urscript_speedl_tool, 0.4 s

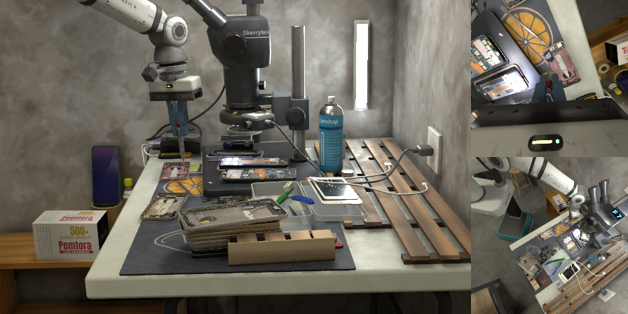R -138 342 1481, 6 100 0, -91 6 41, 10. Camera 450, -1 27 96, 100 4 0

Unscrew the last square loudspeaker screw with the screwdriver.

speedl(in_tool([0.000, 0.000, 0.012, -0.01, -0.01, 0.02]), a=5)
rq_move(254)
